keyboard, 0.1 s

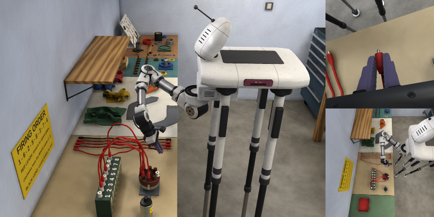R -16 1092 1486, 42 91 2, -10 7 -99, 12. Base. Camera 1202, 0 49 87, 100 0 0

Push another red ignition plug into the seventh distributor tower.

> a1 r7 s17 i1 e1 j5 x12
